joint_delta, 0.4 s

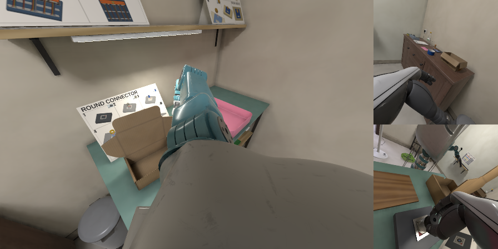R joints -28 96 -33 39 -5 92 28, 184 -678 80, 0 1 -100, 24 97 0, 18, tips 15 30 124, 23 63 125, 6 63 125. L joints -11 17 8 144 32 -63 65, 415 194 145, 37 -77 -52, -86 -50 11, 96, tips 15 12 123, 21 -106 124, 4 -106 125. Torso joints 277. Base. Head -86 39. Camera 87 -85 563, 6 -77 -63, -100 -8 0

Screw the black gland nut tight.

R589583184654848363558485t503519494i499491498m500492497 L501500499500499499500500 B500500500
